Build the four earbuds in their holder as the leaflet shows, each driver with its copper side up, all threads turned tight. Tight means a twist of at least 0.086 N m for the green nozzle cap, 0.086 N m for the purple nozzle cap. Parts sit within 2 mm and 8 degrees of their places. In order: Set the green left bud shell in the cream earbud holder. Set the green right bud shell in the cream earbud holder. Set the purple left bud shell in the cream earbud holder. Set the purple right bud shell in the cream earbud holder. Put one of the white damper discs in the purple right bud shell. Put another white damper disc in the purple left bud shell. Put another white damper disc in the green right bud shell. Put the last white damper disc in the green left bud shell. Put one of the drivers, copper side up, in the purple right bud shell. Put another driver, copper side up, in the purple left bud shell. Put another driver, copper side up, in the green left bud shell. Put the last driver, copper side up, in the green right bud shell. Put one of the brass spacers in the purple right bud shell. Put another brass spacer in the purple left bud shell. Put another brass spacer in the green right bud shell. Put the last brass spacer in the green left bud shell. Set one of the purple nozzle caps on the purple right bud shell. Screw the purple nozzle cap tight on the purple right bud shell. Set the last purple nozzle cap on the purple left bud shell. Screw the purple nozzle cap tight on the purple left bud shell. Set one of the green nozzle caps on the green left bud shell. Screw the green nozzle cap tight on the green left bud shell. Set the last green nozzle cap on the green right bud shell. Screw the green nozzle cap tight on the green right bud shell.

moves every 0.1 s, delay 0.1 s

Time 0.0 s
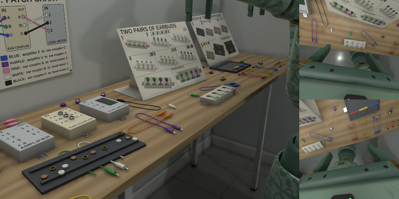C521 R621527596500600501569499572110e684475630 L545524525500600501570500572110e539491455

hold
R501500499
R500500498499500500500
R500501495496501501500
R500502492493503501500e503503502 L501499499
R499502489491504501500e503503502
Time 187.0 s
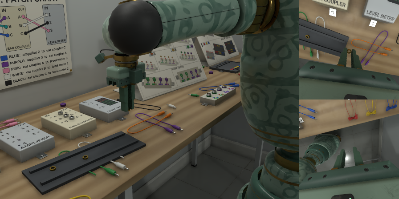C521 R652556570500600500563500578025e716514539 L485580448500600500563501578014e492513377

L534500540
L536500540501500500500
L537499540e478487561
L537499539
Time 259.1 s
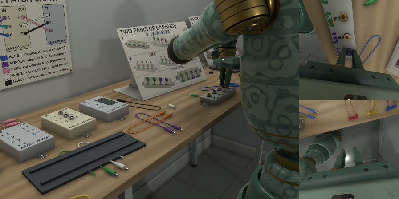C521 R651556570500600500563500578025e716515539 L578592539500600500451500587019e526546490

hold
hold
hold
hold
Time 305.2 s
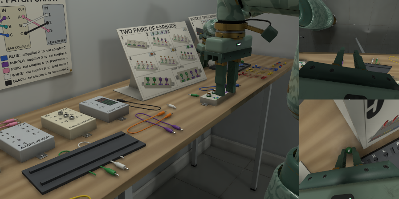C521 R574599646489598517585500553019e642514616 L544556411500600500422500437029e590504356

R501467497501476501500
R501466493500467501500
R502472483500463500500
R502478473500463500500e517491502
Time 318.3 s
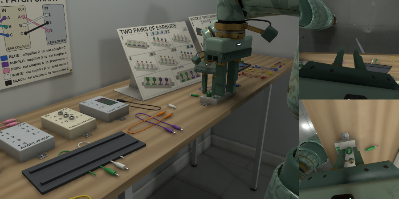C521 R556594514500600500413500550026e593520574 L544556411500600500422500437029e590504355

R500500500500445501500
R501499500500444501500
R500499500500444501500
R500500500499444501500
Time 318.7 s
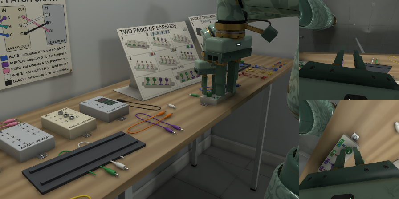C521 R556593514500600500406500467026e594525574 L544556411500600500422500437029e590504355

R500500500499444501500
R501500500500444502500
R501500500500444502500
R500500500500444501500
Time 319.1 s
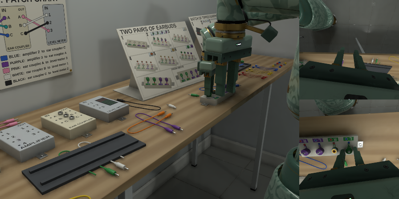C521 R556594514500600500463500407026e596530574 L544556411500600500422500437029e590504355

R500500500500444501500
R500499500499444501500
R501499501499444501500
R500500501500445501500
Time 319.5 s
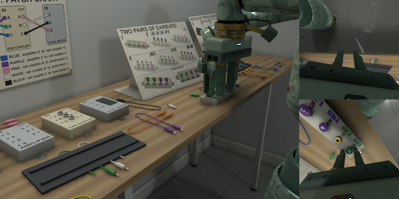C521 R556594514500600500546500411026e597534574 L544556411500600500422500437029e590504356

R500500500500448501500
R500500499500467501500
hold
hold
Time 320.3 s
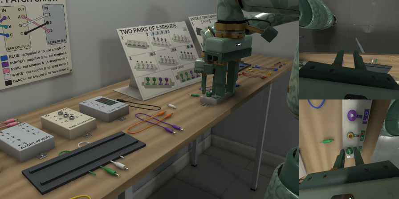C521 R556594514500600500593500463021e598538573 L544556411500600500422500437029e590504356

hold
hold
R500500500500504500500
R500500500500523500500
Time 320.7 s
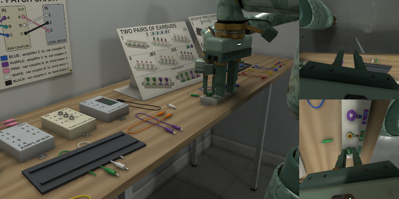C521 R556594514500600500592500462019e598538573 L544556411500600500422500437029e590504356

R500500500500543499500
R501500500500552499500
R501500500500554499500
R501500500500555499500
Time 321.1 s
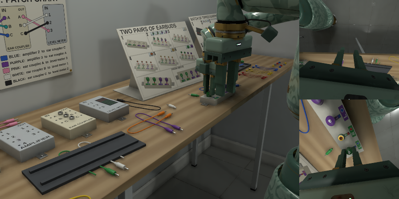C521 R556594514500600500551500414019e597535574 L544556411500600500422500437029e590504356

R500500500500555499500
R500500500500554499500
R500500500500554499500
R500500500500554499500
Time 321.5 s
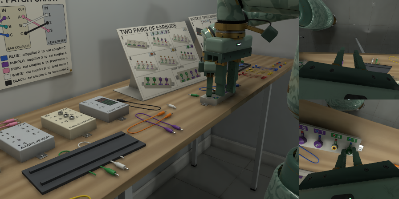C521 R556594514500600500471500404019e596531574 L544556411500600500422500437029e590504356

R500500500501554499500
R500500500501554499500
R500500500500554499500
R500500500500554499500
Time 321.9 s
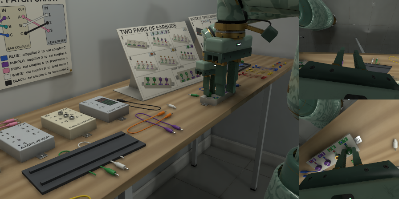C521 R556594514500600500410500456019e595526574 L544556411500600500422500437029e590504356

R501500500500554499500
R501500500500555499500
R500500500500555499500
R500500500500554499500
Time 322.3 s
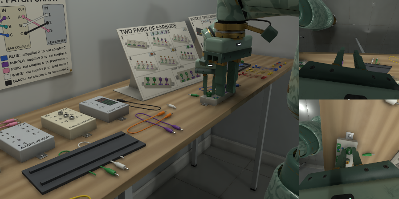C521 R556594514500600500407499537019e594521574 L544556411500600500422500437029e590504356

R500500500500554499500
R500500500500554499500
R500500500500554499500
R500500500500554499500
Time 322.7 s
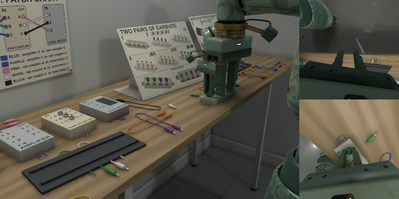C521 R556594514500600500464500593019e592516573 L544556411500600500422500437029e590504356

R500500500500554499500
R501500500500554499500
R501500500500554499500
R501500500500554499500
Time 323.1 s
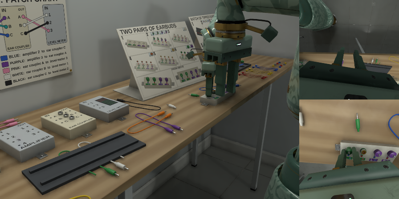C521 R556594514500600500544500590019e591510571 L544556411500600500422500437029e590504356

R500500500501551499500
R500500500501532499500
R500500500500511500500
hold
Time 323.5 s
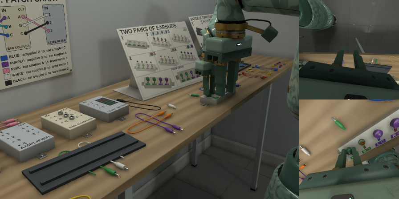C521 R556594514500600500587500550019e590505569 L544556411500600500422500437029e590504356

hold
R500500500500500500510
R501500500500500500507
hold
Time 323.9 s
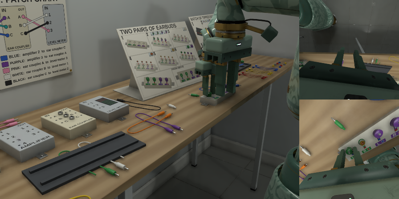C521 R555594514500600500587500549029e590505569 L544556411500600500422500437029e590504356

hold
R500500500500487500500
R500500500500466501500
R500499500500451501500
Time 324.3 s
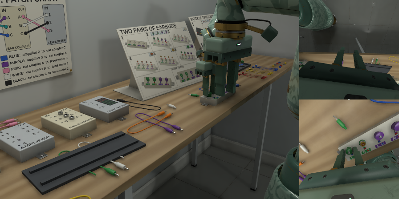C521 R556594514500600500578500562026e590506569 L544556411500600500422500437029e590504355

R500499500499446501500
R500500500499446501500
R501500500500446501500
R500500500500445501500
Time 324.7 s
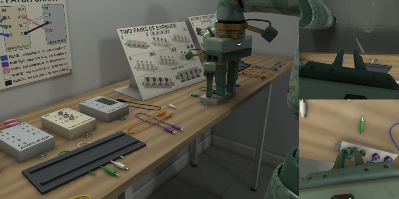C521 R556594514500600500509500600026e592512572 L544556411500600500422500437029e590504355

R500500500500445501500
R501500500500446501500
R501499500499446502500
R500499500499446502500
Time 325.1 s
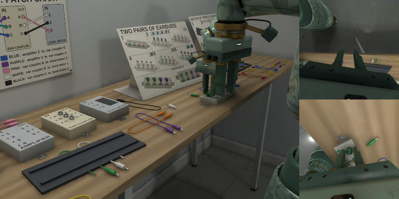C521 R556594514500600500432500574026e593518573 L544556411500600500422500437029e590504355

R501500500500446501500
R500500500500446501500
R500500500500446501500
R500500500500446501500
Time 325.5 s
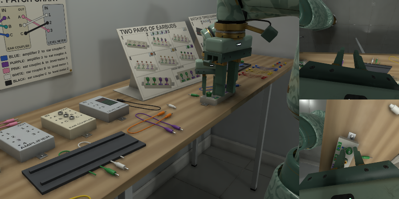C521 R556594514500600500400500500026e594523574 L544556411500600500422500437029e590504355

R500499500500446502500
R501500500500446502500
R501500500500446501500
R500500500500446501500
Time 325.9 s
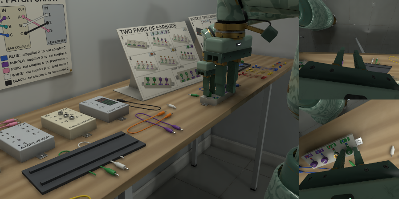C521 R556594514500600500432500427026e595527574 L544556411500600500422500437029e590504355

R500500500500446501500
R501500500500446501500
R500499500499445501500
R501500500499445501500
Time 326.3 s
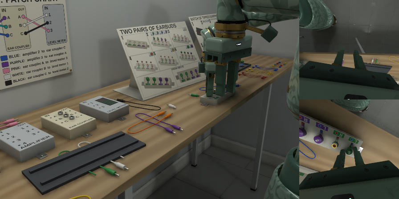C521 R556594514500600500508500400026e596532574 L544556411500600500422500437029e590504356

R501500500500446501500
R501500500500446501500
R500499500500446501500
R500500500499458501500
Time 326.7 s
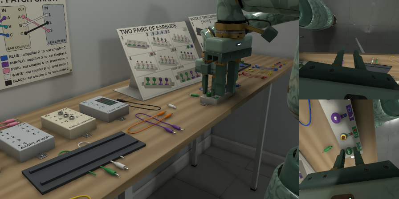C521 R556594514500600500579500439026e598536573 L544556411500600500422500437029e590504356

R500500500499480501500
hold
hold
hold
R500500500500500500484
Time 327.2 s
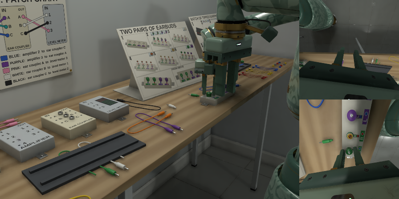C521 R556594514500600500593500463026e598538573 L544556411500600500422500437029e590504356

hold
hold
hold
R501499500500504500500
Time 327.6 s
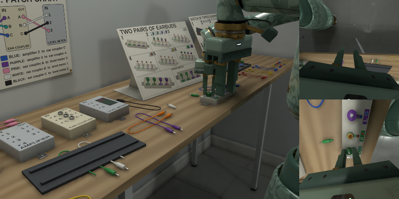C521 R556594514500600500593500463019e598538573 L544556411500600500422500437029e590504356

R500499500500523500500
R500499500500544499500
R500500500500553499500
R500500500501554499500
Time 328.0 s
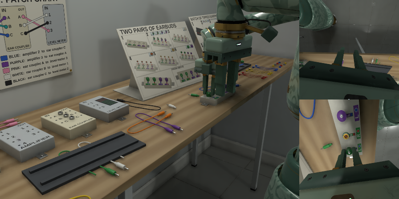C521 R556594514500600500575500434019e598536574 L544556411500600500422500437029e590504356

R501499500500554499500
R501499500500554499500
R500500500500554499500
R500500500500554499500
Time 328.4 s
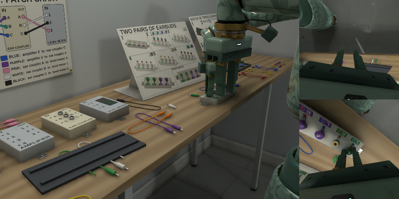C521 R556594514500600500502500400019e596532574 L544556411500600500422500437029e590504356

R500499500500554499500
R500499500500554498500
R500499500500555498500
R501500500501555499500
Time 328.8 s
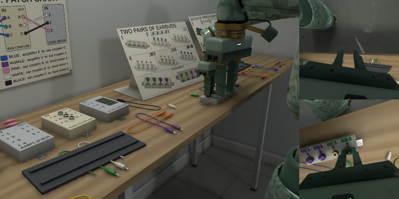C521 R556594514500600500428500431019e595527574 L544556411500600500422500437029e590504356

R501500500501554499500
R500499500500554499500
R500499500500554499500
R501500500500554499500
